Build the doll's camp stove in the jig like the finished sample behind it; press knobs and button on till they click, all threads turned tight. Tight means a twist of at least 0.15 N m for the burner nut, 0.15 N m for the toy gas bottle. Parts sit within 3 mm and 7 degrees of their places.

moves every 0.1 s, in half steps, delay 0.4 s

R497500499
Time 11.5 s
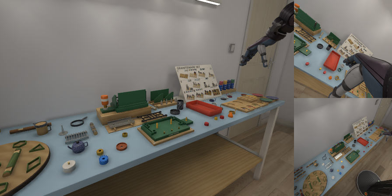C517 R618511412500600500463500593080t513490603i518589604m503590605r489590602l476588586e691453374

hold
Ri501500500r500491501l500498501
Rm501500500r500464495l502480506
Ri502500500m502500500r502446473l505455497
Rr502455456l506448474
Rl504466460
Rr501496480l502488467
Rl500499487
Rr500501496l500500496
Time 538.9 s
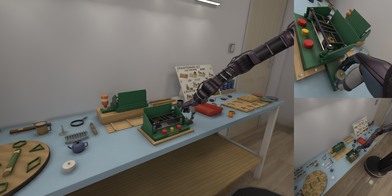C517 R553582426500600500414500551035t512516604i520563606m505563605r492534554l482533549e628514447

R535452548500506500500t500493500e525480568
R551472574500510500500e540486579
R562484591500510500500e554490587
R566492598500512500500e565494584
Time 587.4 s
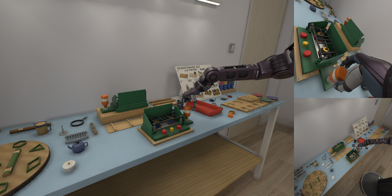C517 R553567425502600500408502538041t512512605i521566605m505566605r492534553l482533548e637510398

R497498495500388500500t500505500i500500501m500495500
R499496496499426503500t500505500i500501500m500501500
R501496497501482502500t500503500i500498500m500499500e482490505
R503498498502548499500t501512498i499493499m500495499r500500498l500500498
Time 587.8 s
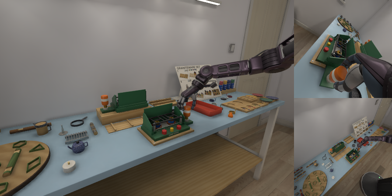C517 R554567426501600500403501474040t512512605i520566605m505566605r492534555l482533550e629507401

R503500498502594499500t501515497i499491499m500492498
R503500498500612500500t501513497i499493499r500500497
R503498498500608500500t502515496i499492498l501500498
R499498496500602500500t503517495i499490498m500491497r500500498e559498491
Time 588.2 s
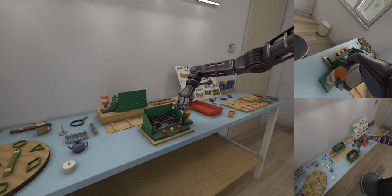C517 R553567426500600500427500431035t513516605i520565606m505564605r492534556l482533550e616506402

R498498494499602503500t503519495i499489498m500490497r500500498l501500498e544528475
R498498494501606502500t503520494r500500498l500500498e523556460
R498498497501614502500r500500498
R499498498503624501500t502515496i499493498m500493498
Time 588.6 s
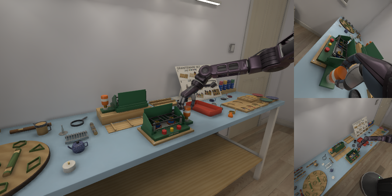C517 R553567426502600500401502486031t512519604i520564605m505562605r492534553l482533548e632505402

R497498499504630502500t501504500i500498500m500498500r500500501l500500501
R498498501503622501500t500499500i500502500m500501500
R498496501503582501500t500497500i500504500m500504500
R498498501503528501500t501497500i500505500m500505500
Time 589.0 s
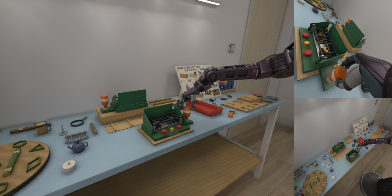C517 R554567426502600499414502551031t512519604i520563605m505562605r492533551l482533546e637513396

R500500500502460499500t501498500i500502500
R502500499500408500500t501499500m500501500
R502498499500378500500
R502498499500372500500t500498500r500500501l500500501
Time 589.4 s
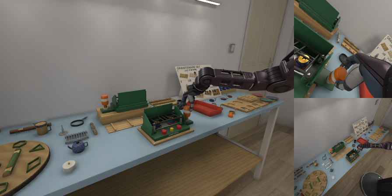C517 R553567426500600499470501595035t511515604i520564605m505563605r492533552l482533546e627524387

R500496500501378502500t501498500r500500502e521418556
R500496500499388503500t501499500m500501500l500500502
R499496503499396503500r500500502
R498496501498398501500
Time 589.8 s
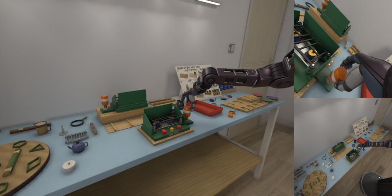C517 R553567426501600499432501574040t512514604i520567605m505566605r492533552l482533547e634518392

R497496499500394500500t500505500i500495500m501495500r500500502l500500502
R499496498501384502500
R498498497499386503500t500505500i499500500
R499498496499422503500t500504500i500501500m500501500
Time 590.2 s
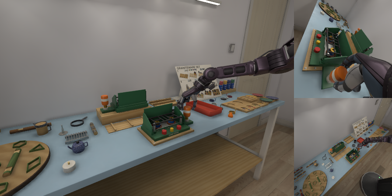C517 R554567426501600500400501508042t512512604i520566605m505567605r492533554l482533548e635506400

R501498497500474500500t500502500i500498500m500499500
R503498498502544499500t501510498i500494499m500495499r500501498l501500499e551498504
R503500498502592499500t501513497i499492499m500493498r500500497l501500498
R503498498500612500500t501513497i499492499m499493498
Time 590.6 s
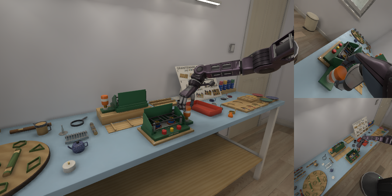C517 R553567426500600500424500435035t513516605i520565605m506563605r492533555l482533550e615506401

R502498496500608500500t502514497i499491499m499492498r500500498l501500498
R499498496500604500500t502517495i499489498m500491497r500500498l500500498e562498492
R498498494501602502500t502519495i499488498m500490497r500500498e545526477
R498498494499604503500r500500498l500500498e526554460
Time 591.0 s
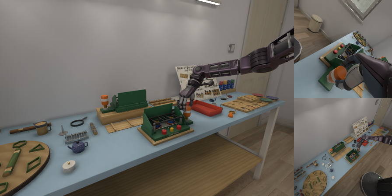C517 R553567426501600501413501451032t512519604i520564605m506562605r492534554l482533549e623506402

R498498497501612502500t503520494r500500498
R499498498501616502500t505520494i498490498r500500498l500501498
R497496499504584502500
R497496499504542502500
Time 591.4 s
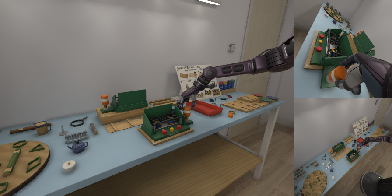C517 R553567426502600500403502525030t511519604i520563605m505561605r492533551l482533547e637509398

Rt504521494r499501499l500501498
R499496498500502500500
hold
Rr500501499l500501499
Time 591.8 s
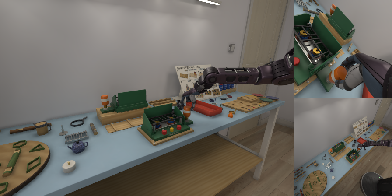C517 R553567426500600500436500577030t512518604i520563605m505561605r492533549l482534545e634519391

R499498498500524500500t502511498i500495499m500496499
R499498498500568500500t500501500i500500501m500499500r500500501l500500501
R499498498500584500500t500498500i500502500m500502500r500499501l500499501
R498498497502558499500t500496500i499504500m500504500
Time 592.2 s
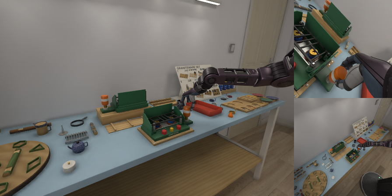C517 R553567426500600500438500578030t512518604i520563605m505561605r491534548l482535543e634519391

R499498498502498499500i500505500m500505500
R500500500502434499500t501498500i500502500m500503500
R502500499500392500500
R502500496500374500500t500498500r500500502l500500501
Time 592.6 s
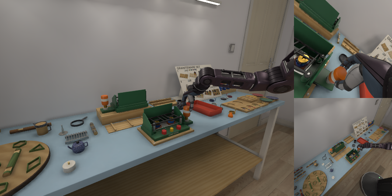C517 R553567426500600499470501595034t512516604i520564606m505562605r492534549l482534544e628524387

R501498497498376501500r500500503l501498502e538418559
R499498498498388501500m500501500r500499503l501499505e512416557
R501498502498400501500r500499503e489428548
R501498502501404502500r500500502l500500503
